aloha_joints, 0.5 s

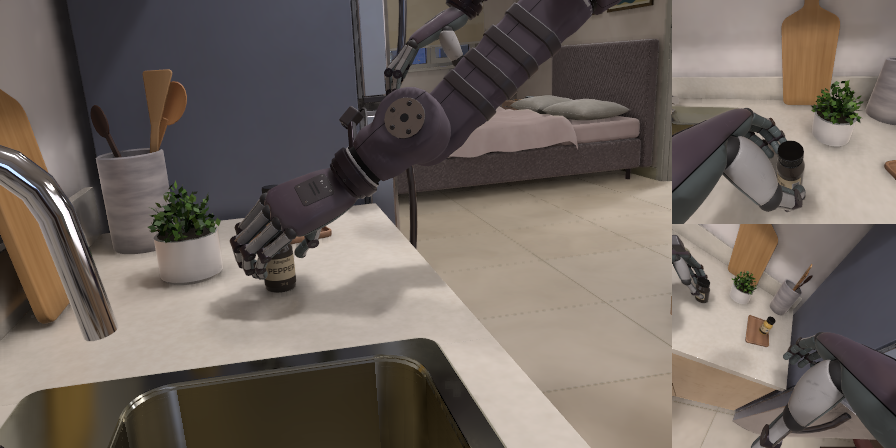R joints -27 21 -17 112 -55 22 54, 645 -164 215, 0 0 -100, 100 0 0, 114, tips 15 -24 137, 21 109 141, 4 109 141, -13 110 136, -28 111 118. L joints -19 69 -34 69 -15 -8 72, 881 172 52, 41 -42 -81, -81 -57 -12, 55, tips 15 -7 139, 21 -77 140, 4 -77 140, -12 -78 136, -27 -81 121. Torso joints 539. Camera 712 898 288, 11 -96 -27, -99 -10 -8
[-0.336, 1.206, -0.587, 1.213, -0.261, -0.133, 1.256, 0.48, 0.015, -0.007, 0.139, 0.021, -0.077, 0.140, 0.004, -0.077, 0.140, -0.012, -0.078, 0.136, -0.027, -0.081, 0.121, -0.469, 0.364, -0.291, 1.963, -0.960, 0.386, 0.936, 1.00, 0.015, -0.024, 0.137, 0.021, 0.109, 0.141, 0.004, 0.109, 0.141, -0.013, 0.110, 0.136, -0.028, 0.111, 0.118, 0.539]

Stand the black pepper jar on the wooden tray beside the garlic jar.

[-0.332, 1.208, -0.582, 1.209, -0.265, -0.132, 1.254, 0.41, 0.015, -0.011, 0.139, 0.021, -0.072, 0.140, 0.004, -0.073, 0.140, -0.012, -0.073, 0.136, -0.027, -0.076, 0.121, -0.469, 0.364, -0.290, 1.963, -0.960, 0.386, 0.935, 1.00, 0.015, -0.024, 0.137, 0.021, 0.109, 0.141, 0.004, 0.109, 0.141, -0.013, 0.110, 0.136, -0.028, 0.111, 0.118, 0.539]
